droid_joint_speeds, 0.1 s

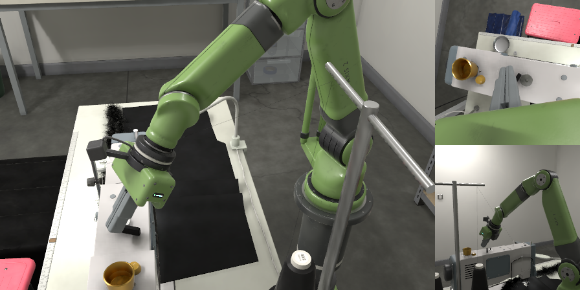R joints -18 16 110 3 23 161, 454 160 295, 51 22 -83, 40 -92 0, 0. Camera 361 645 805, -13 -80 -58, -99 15 1

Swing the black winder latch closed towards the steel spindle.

[0.03, -0.48, -0.10, -0.16, 0.63, -0.16, 0.62]
